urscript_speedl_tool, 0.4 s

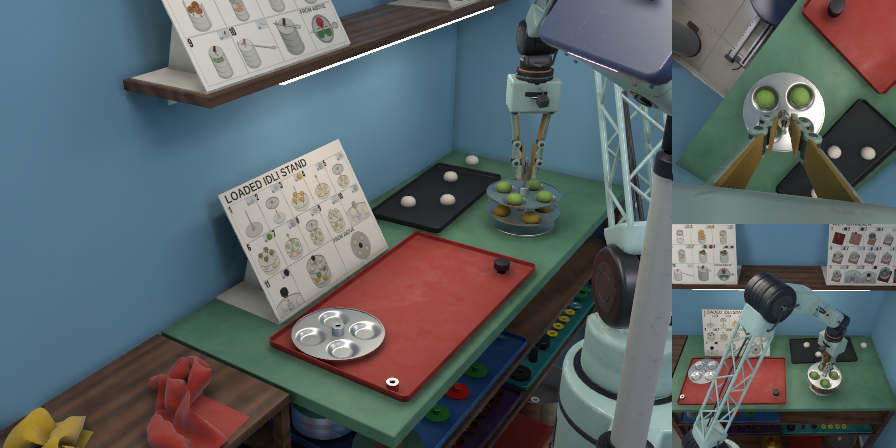R 472 739 1838, 0 100 -1, -100 0 5, 22. Camera 1715, -1 43 90, 100 2 0

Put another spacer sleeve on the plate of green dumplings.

speedl(in_tool([-0.002, 0.000, 0.042, 0.00, 0.00, 0.00]), a=5)
rq_move(255)
